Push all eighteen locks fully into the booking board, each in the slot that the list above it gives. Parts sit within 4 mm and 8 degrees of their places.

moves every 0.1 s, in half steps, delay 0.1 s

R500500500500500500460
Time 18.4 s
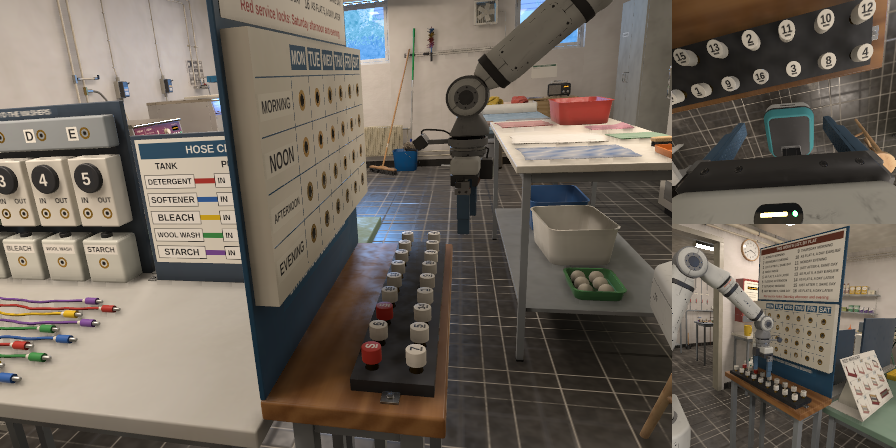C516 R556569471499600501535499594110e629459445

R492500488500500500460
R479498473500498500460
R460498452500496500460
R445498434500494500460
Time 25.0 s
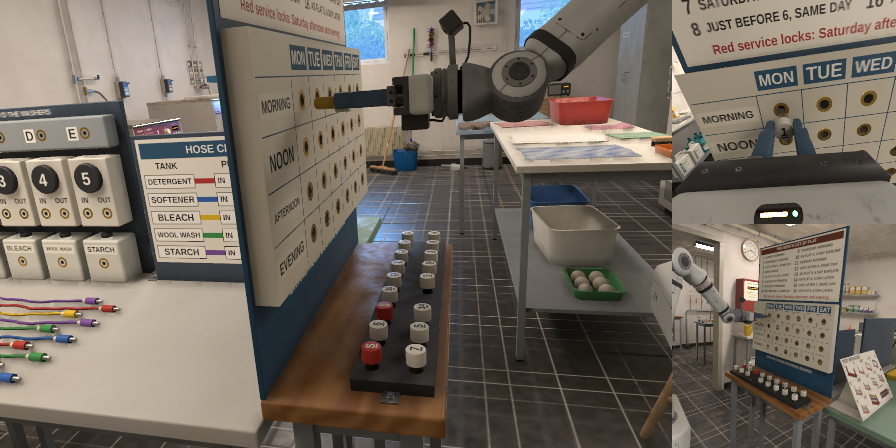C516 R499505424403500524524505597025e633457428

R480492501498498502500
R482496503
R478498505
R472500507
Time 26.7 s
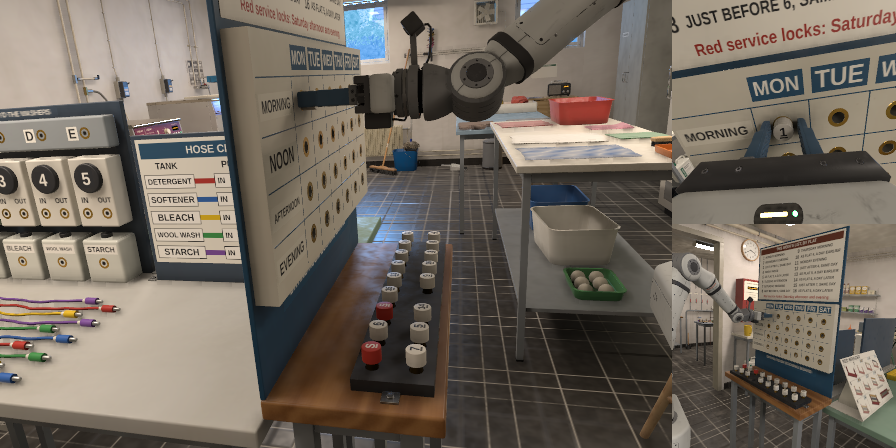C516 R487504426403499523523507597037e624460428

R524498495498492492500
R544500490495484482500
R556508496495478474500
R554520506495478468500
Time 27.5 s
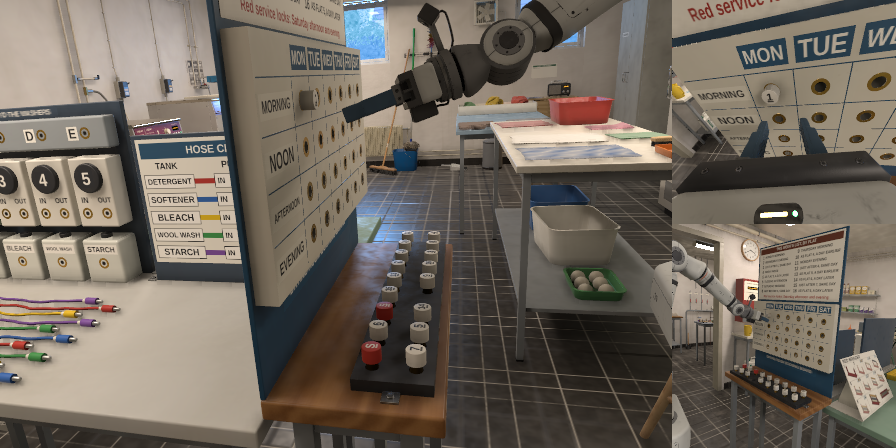C516 R502513430405532504507508599044e641455433

R536576557496498460500
R533580561496500460500
R531584565494504460500
R531586565496506458500
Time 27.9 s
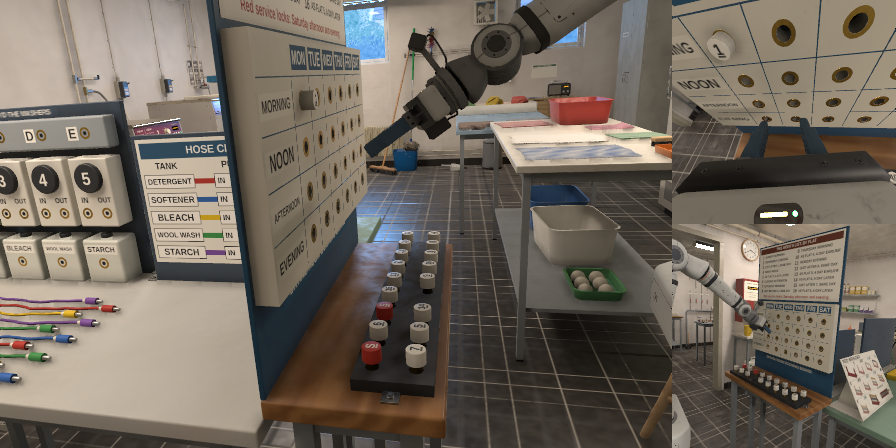C516 R510529442418557502509509599044e642455435

R529584561496506458500
R526584559494506460500
R524582557494506460500
R522580553496506460500
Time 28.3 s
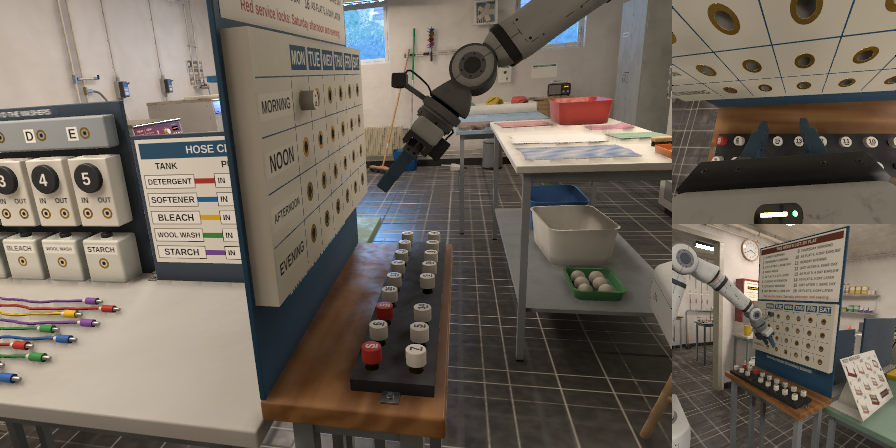C516 R516546454437578502515509598044e635457439

R520578549496506460500
R518578547494506460500
R516576543494504460500
R514574539496504460500
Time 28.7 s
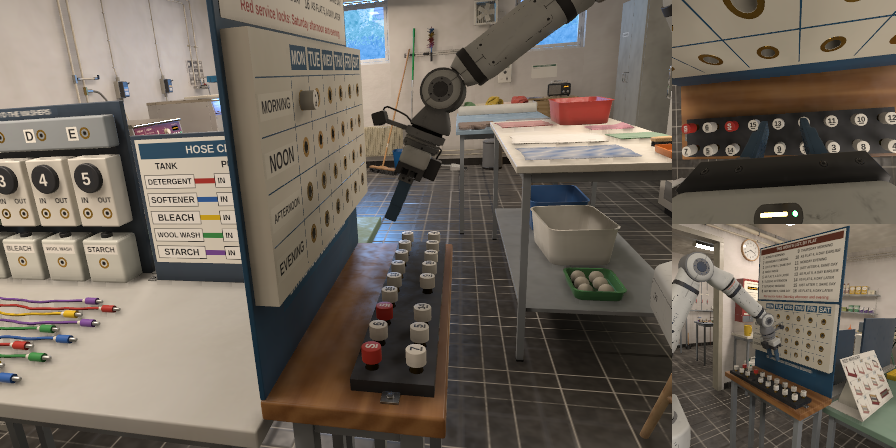C516 R520562464462592501522508597044e622461444

R511572534498502460500
R509566528498502462500
R507554518499500466500
R504540508501500474500
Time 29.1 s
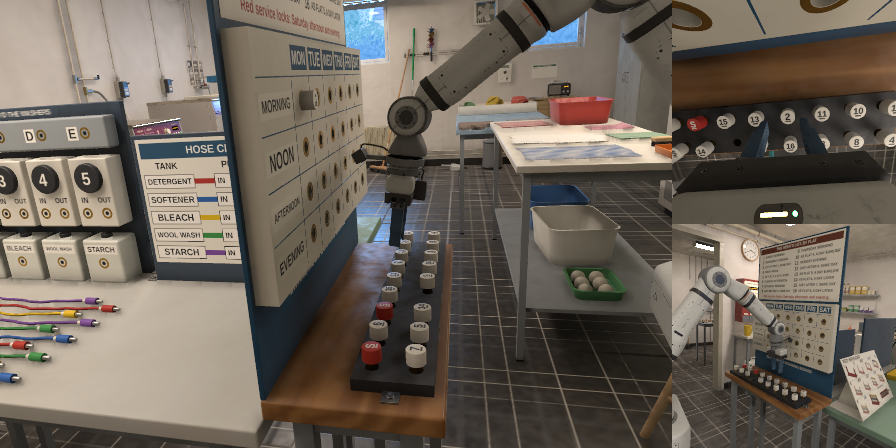C516 R522577471488599500525503597044e607470449

R502524502501498482500
R500514500
R500504502500500496500
hold
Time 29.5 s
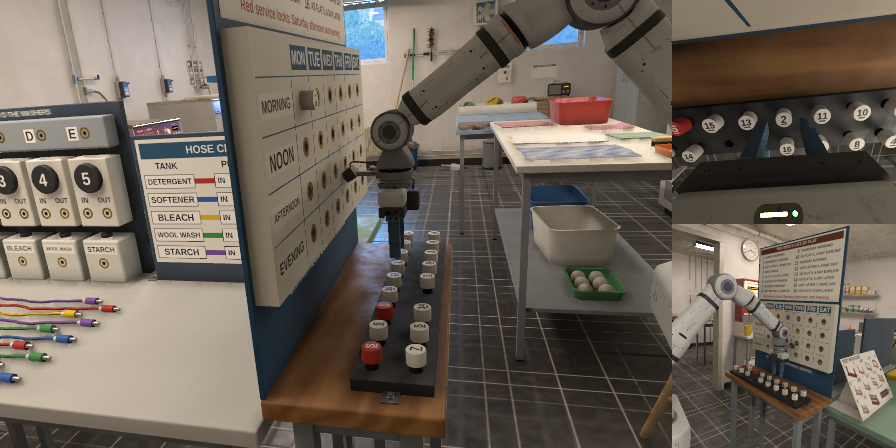C516 R522581472499600500524500597044e600475451

hold
hold
R500522500
R500544500500500500493
R500548500
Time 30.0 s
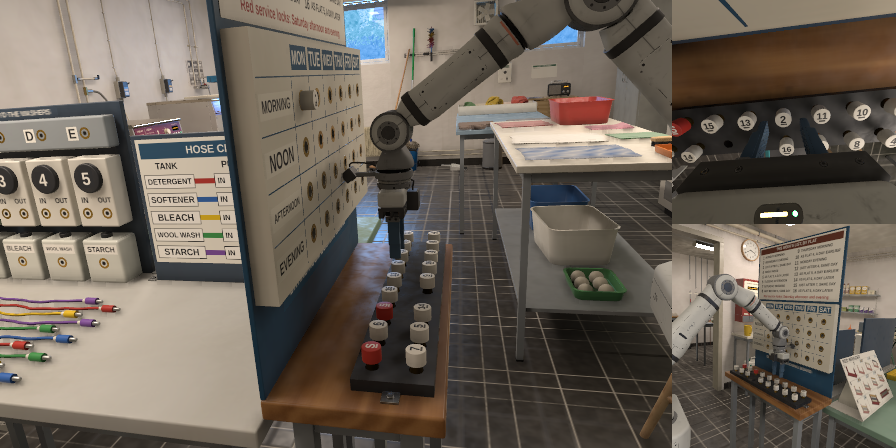C516 R522582472500600500525500597044e599476451

R500534500
R502518500
hold
hold
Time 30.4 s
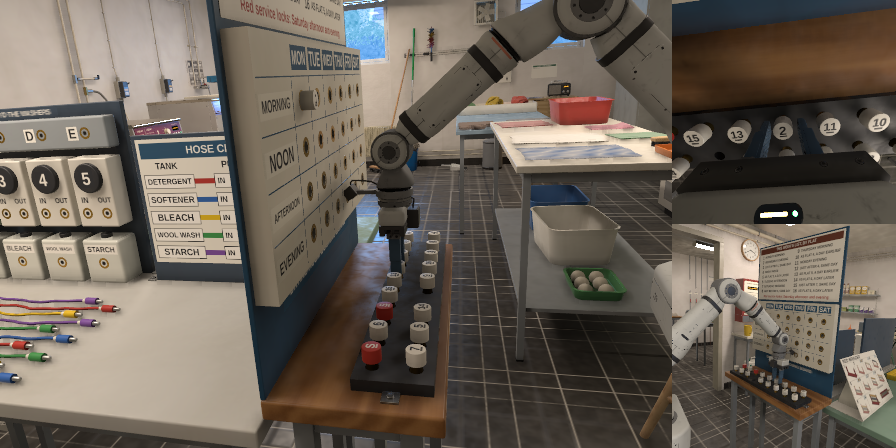C516 R522590472500600500524500597037e596479452

R500498500500500500463
hold
hold
hold
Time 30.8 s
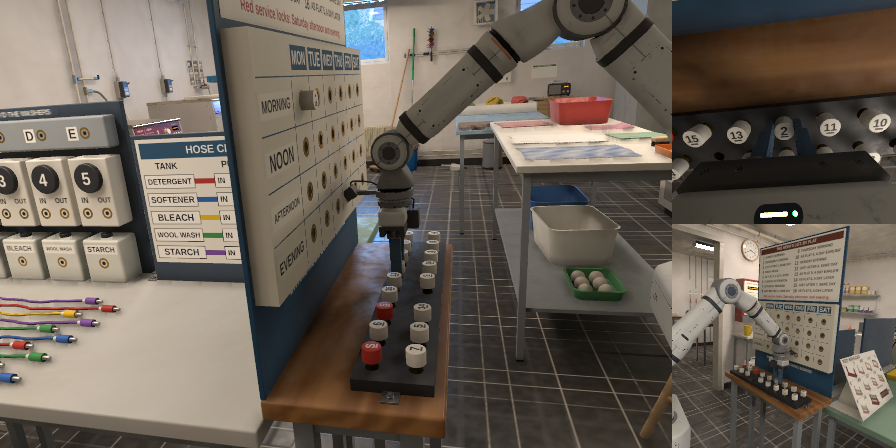C516 R522590472500600500525500597026e596479452

R500494500
R500470500
R500446500502500504500
R504440498505500516500
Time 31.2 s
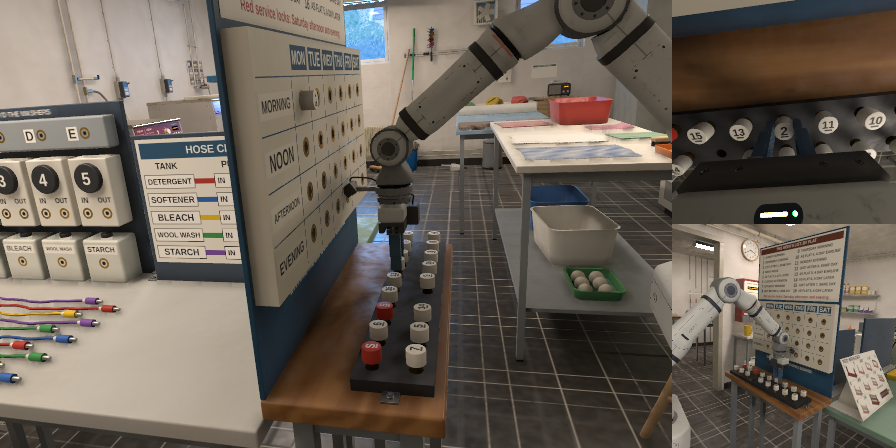C516 R522587472500600500525500597025e597478452

R510450496507502530500
R510456494508502538500
R508458494508502538500
R504460492508502538500
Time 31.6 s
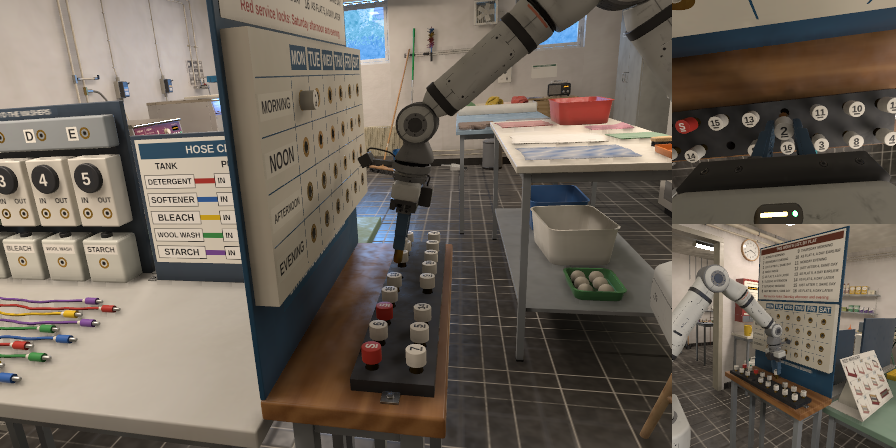C516 R523576471479598505525501597025e608469449

R502462492508502538500
R502462490510502538500
R500462490510502538500
R496464488508500538500
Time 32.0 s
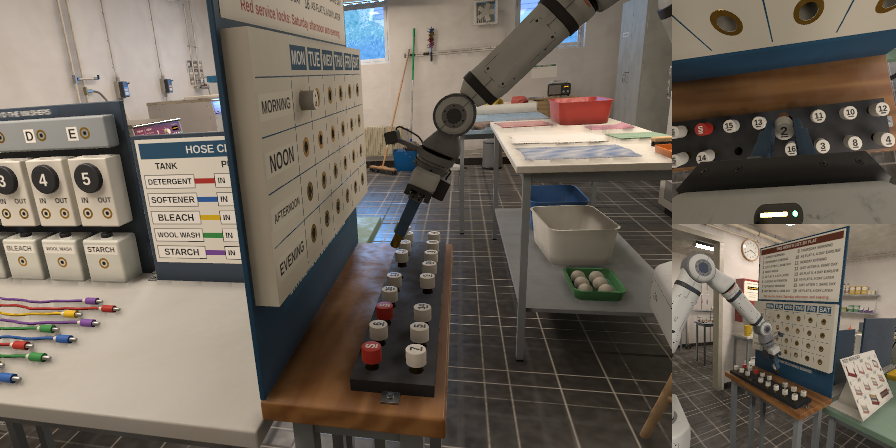C516 R524569469455588511526501596025e621462445

R494466488508500540500
R492468488508500540500
R489468486510500538500
R487470487508500538500
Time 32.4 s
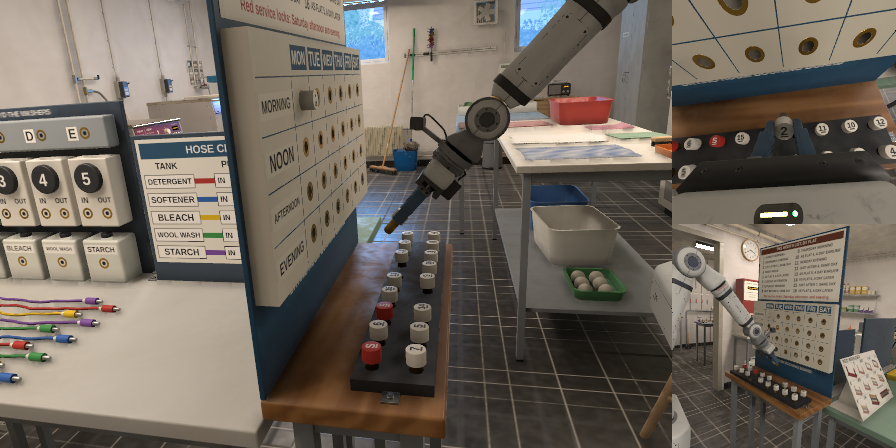C516 R522562466432572516526503597025e629458442

R483472487508500540500
R481474487508500540500
R479476487510500538500
R478480489510500538500
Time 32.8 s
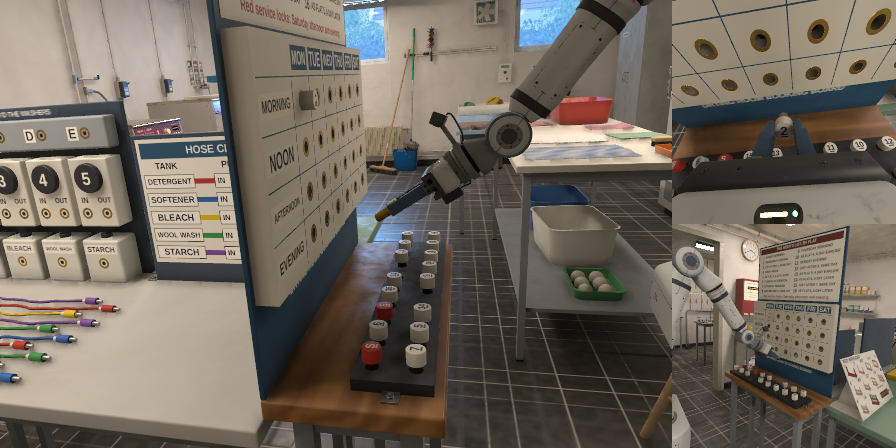C516 R519556464416550519525504597025e630458441

R476484491508500540500
R472488493508502540500
R470490495508502538500
R474494499509502534500
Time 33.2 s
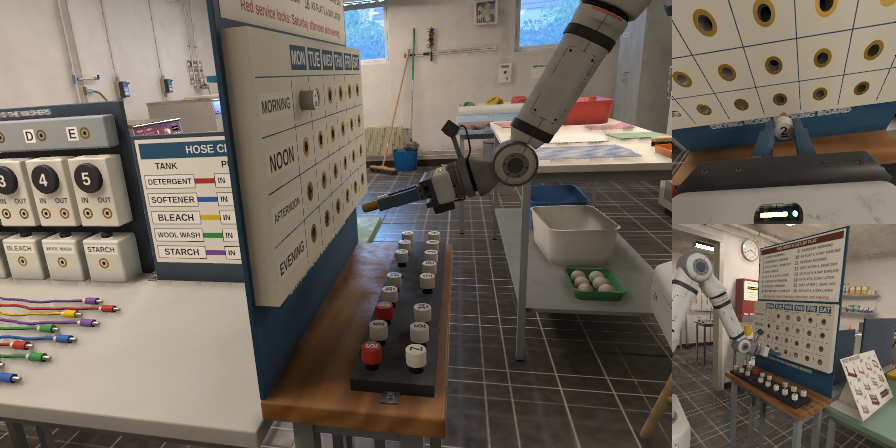C516 R514553462406525522524505597025e622461441

R476498501507502532500
R480502501505502526500
R486504501505502518500
R492500500504500512500
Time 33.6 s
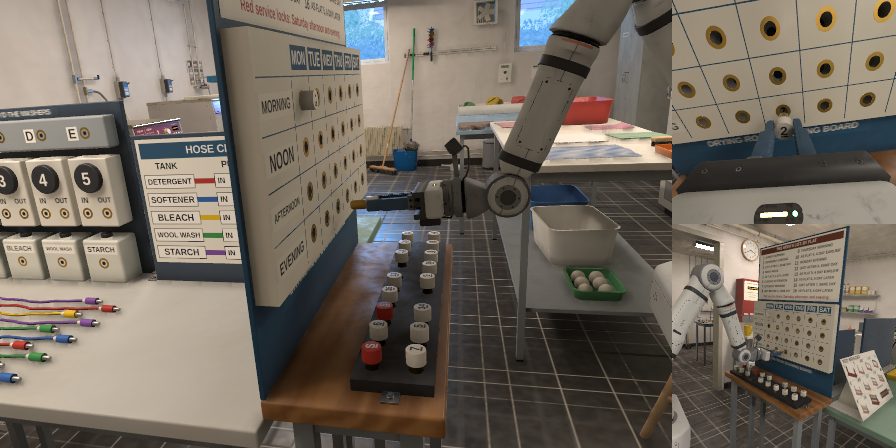C516 R509553462403505524524506597025e610467442

R496500500502500508500
hold
hold
hold
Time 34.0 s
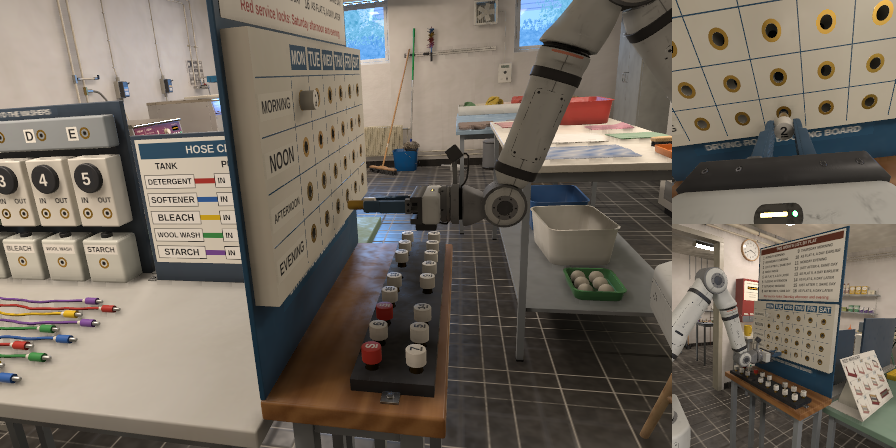C516 R508553462403500524524505597025e605470442

R484502505498498502500
R468506507498498506500
R460506510498498504500
R464502509
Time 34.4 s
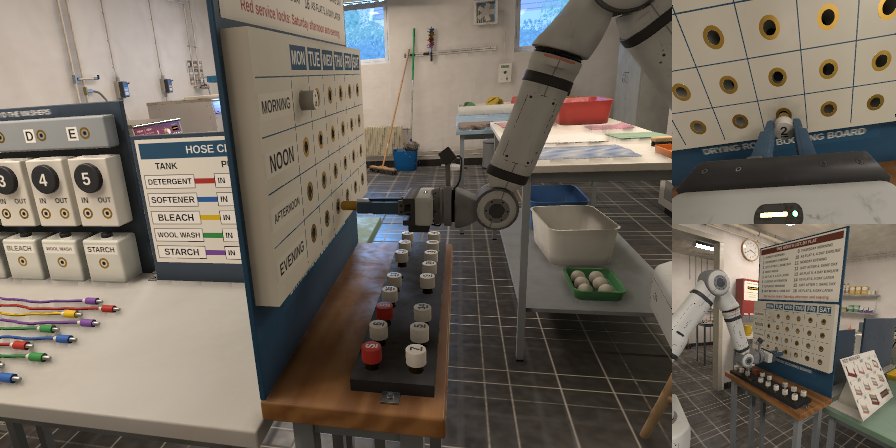C516 R504554463403498523523507597025e603472443

R466498509
R466500509
R472500507
R484500505
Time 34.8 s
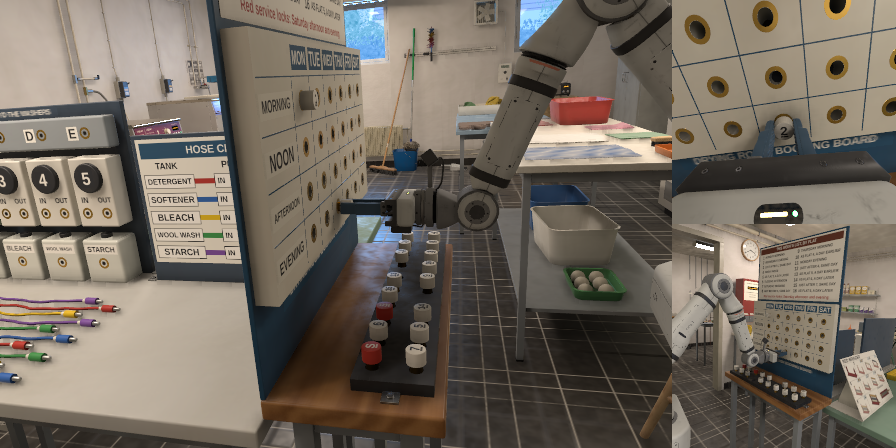C516 R497554465403498523523507597025e600474444

R492500502
hold
hold
R494500502500500502512
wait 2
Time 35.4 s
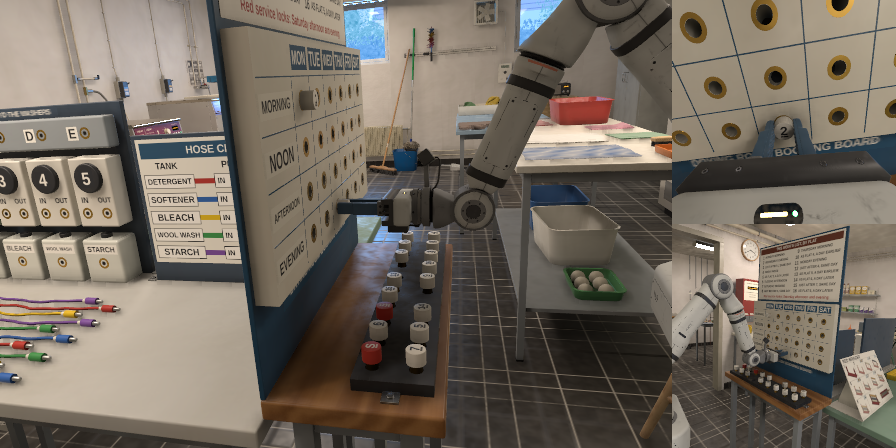C516 R496554465403498523523507597025e599475444

hold
hold
hold
R508500498500500492507
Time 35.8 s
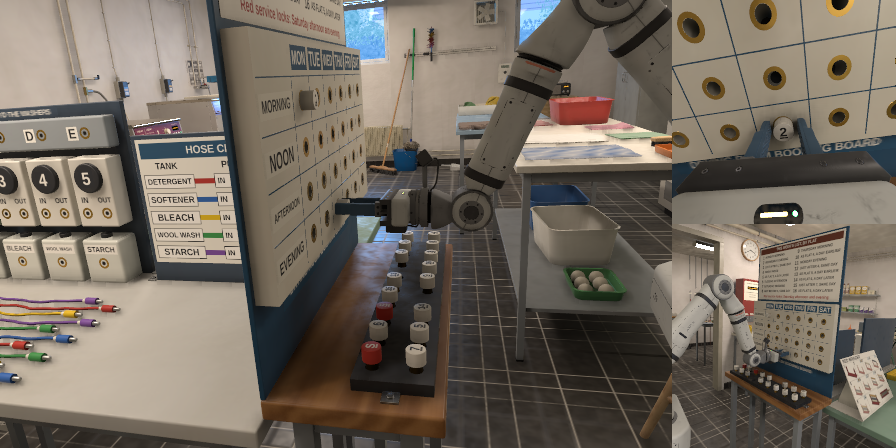C516 R495554465403497523523507597037e598475445

R526500493497498480500
R544498490497498470500
R550498492497498466500
R548502498496498462500
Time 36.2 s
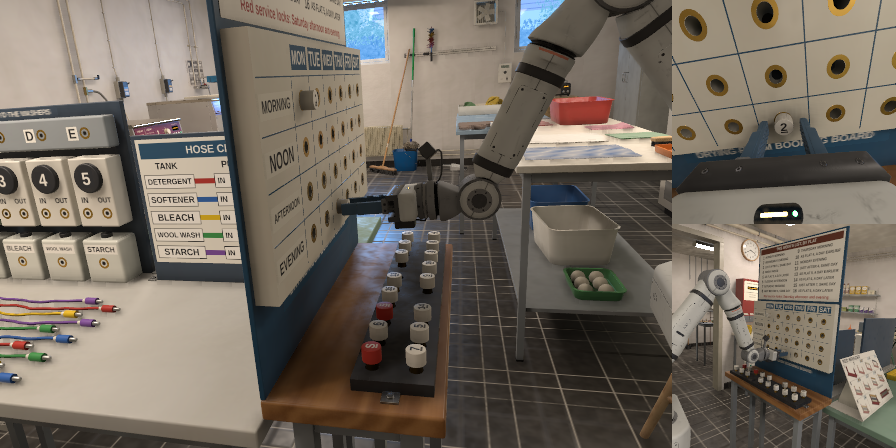C516 R500554464403509522523506597044e605470444

R550506504496498460500
R552508510494500460500
R553510514494500460500
R553514520494502460500
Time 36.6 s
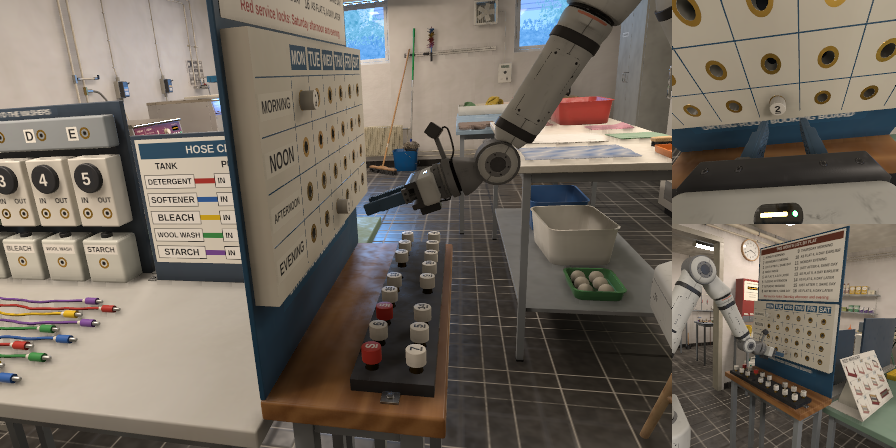C516 R510555465409535521523502597044e620462442

R553516526494502460500
R551518526494502460500
R549520530494504462500
R549524530494504462500
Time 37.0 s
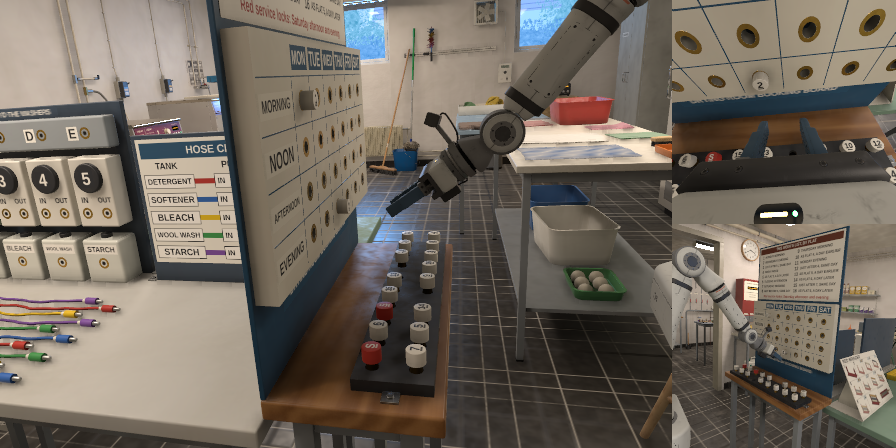C516 R521559469422559520524499597044e631458442

R547526530492504460500
R541528528492502460500
R537530528490502462500
R535532527490502462500
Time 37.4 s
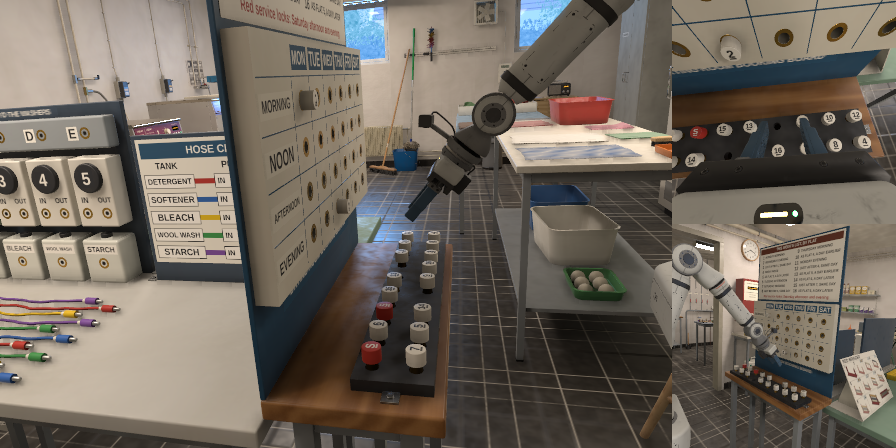C516 R530564475441579518526497596044e633458443

R531532525490502462500
R527532521490502460500
R523534519488500460500
R519536515486500463500
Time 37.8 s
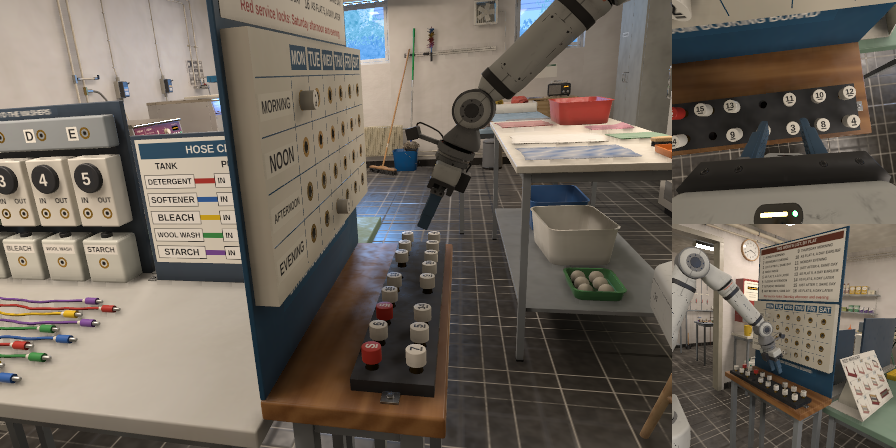C516 R537570480465593513527497596044e627460447

R514538511487498465500
R510536508489498466500
R506530506491498472500
R502522502493498480500
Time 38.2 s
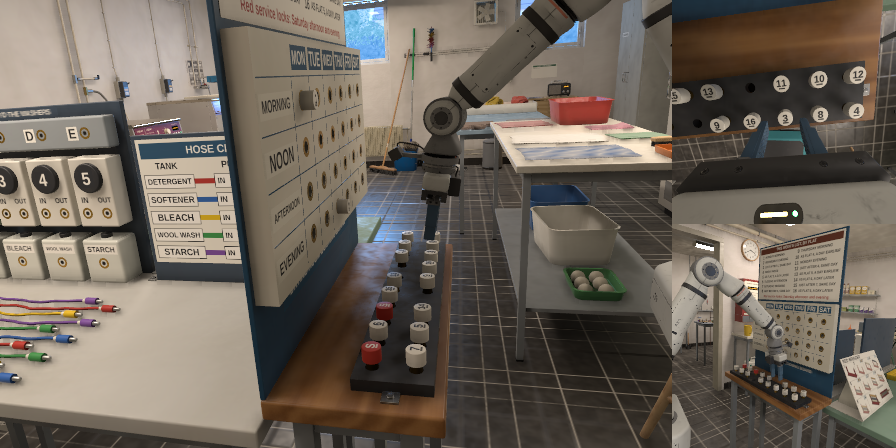C516 R540578483489599504525499597044e616465453

R500512500496498488500
R500506500498498494500
hold
hold
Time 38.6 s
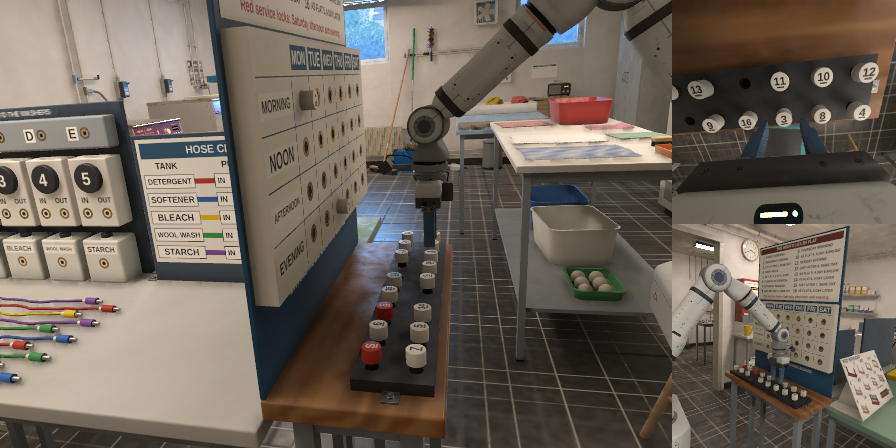C516 R540581483499600500524500597044e611469455

hold
R500522500
R500544500500500500493
R500550500
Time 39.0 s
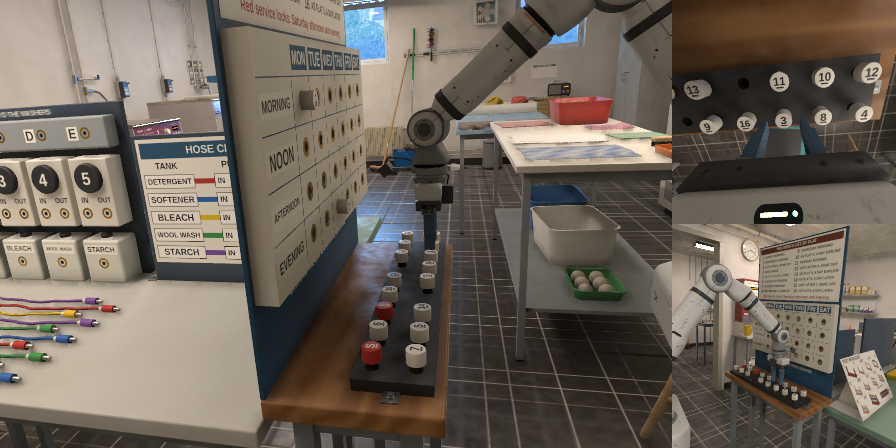C516 R540584483499600500524500597044e610469455

R498536500
R500516500
hold
hold
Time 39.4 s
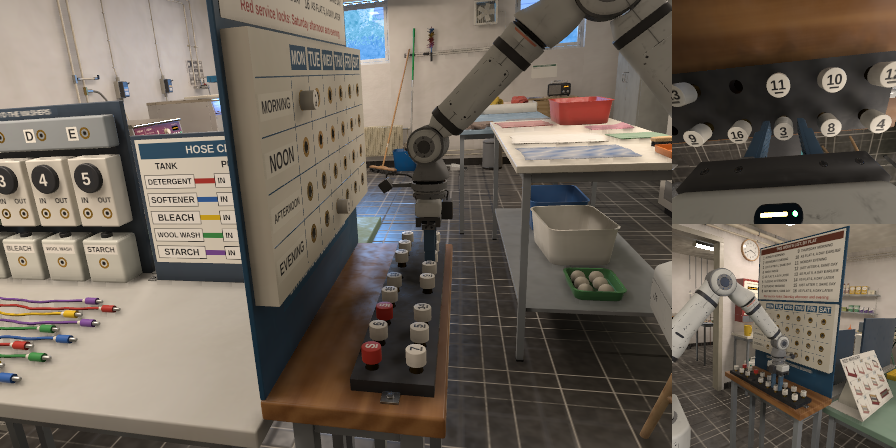C516 R540590483500600500524500597037e606472457

R500500500500500500463
hold
R500500500
hold
hold
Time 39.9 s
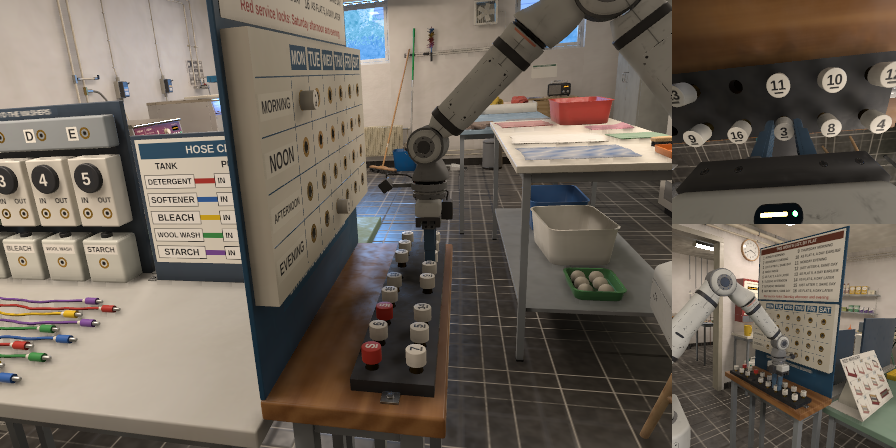C516 R540590483500600500524500597026e606472457

hold
R500494500
R500470500
R500444500502502502500
R502436496503504516500
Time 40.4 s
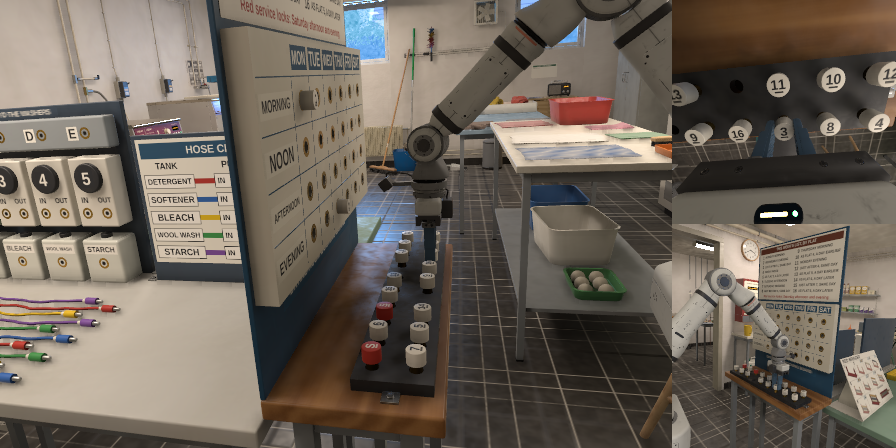C516 R540588483500600500524500597025e607471456

R503442488505506530500
R501446480506504538500
R497444470508502538500
R488442462508500538500
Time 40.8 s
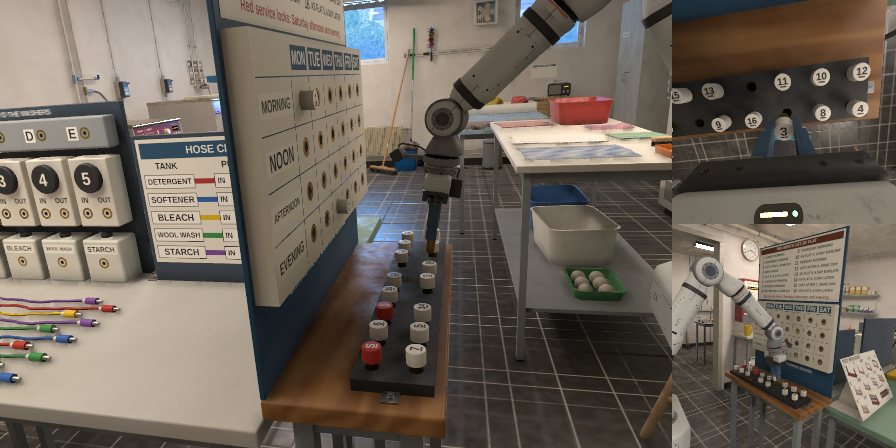C516 R540576481482598503527502596025e620463451

R484440457508500540500
R480438451508498540500
R476436447508496540500
R472436441508494538500
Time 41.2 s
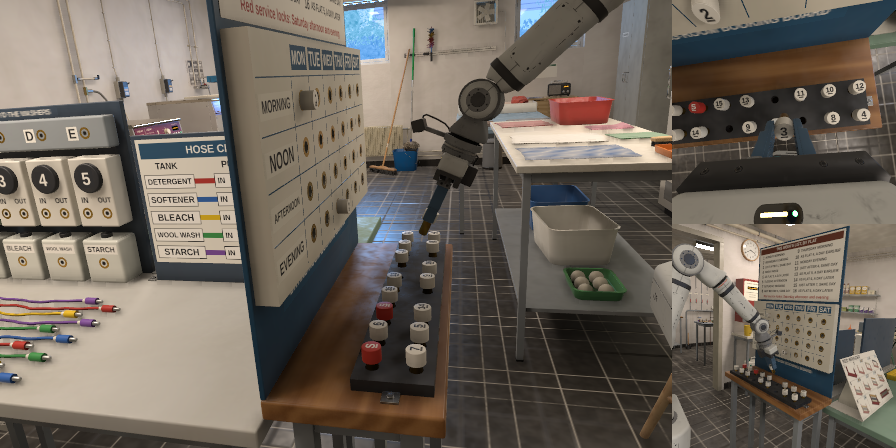C516 R537564473456590509526503597025e634457443

R467436439508494538500
R463436435508494540500
R459434432508492540500
R455434428508492540500
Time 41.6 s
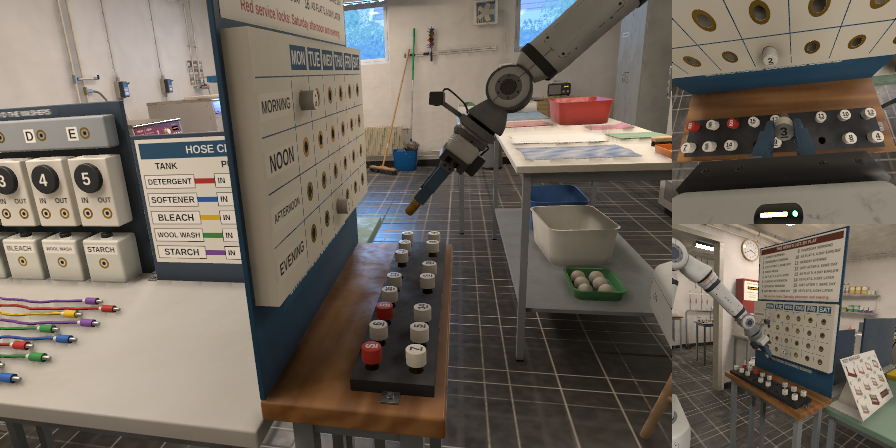C516 R531551460433574511521504598025e644455438

R453432426506494540500
R449432422504496540500
R447432422506496540500
R443436422506498540500
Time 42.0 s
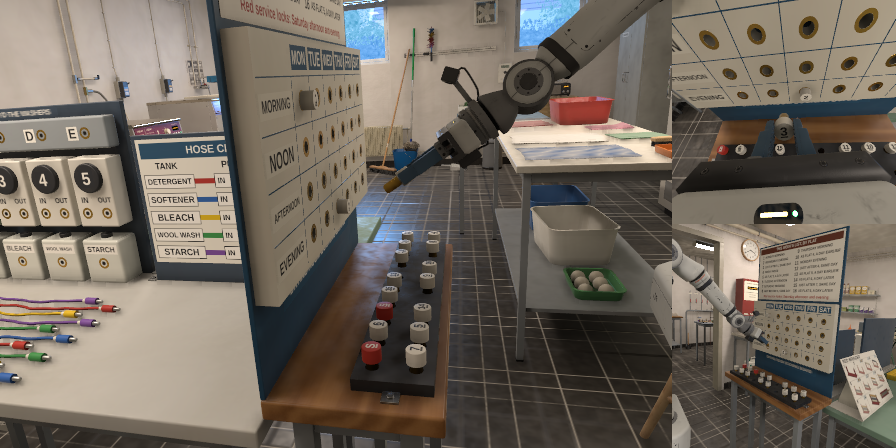C516 R521538446415552511516504599025e647454435

R441442426504500540500
R439448432504504540500
R439454440506506540500
R448466452505510536500
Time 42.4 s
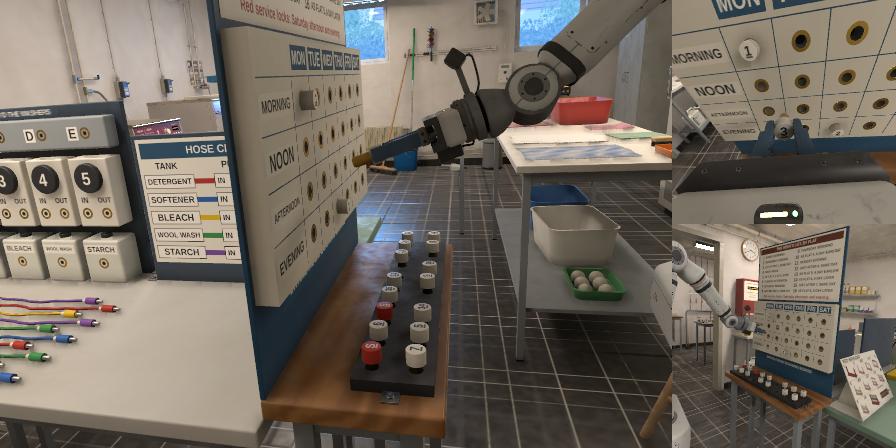C516 R509525431404526513515505599025e640455432

R459478468505512530500
R471488483503510522500
R480496491503508516500
R488500497502506510500
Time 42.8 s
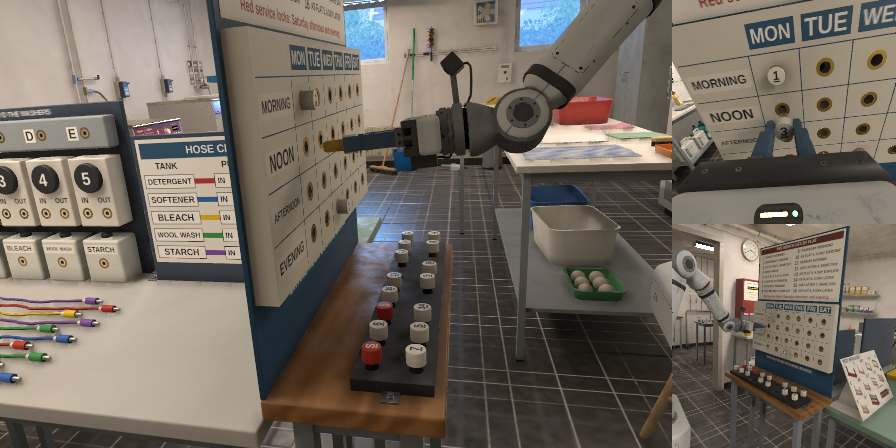C516 R500520423402505521521505598025e628459427

R494500498502506506500
R498500500
hold
hold
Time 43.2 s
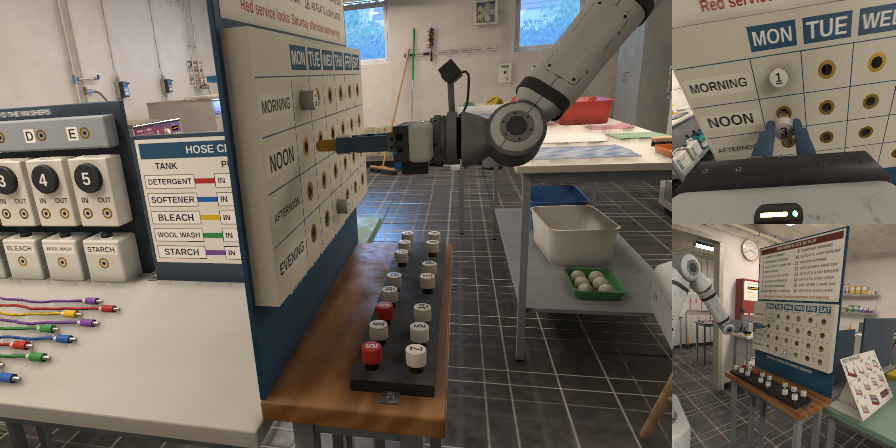C516 R498520423403500525524505597025e624460426

R486500505500500504500
R472502507500500506500
R462504510
R464500509
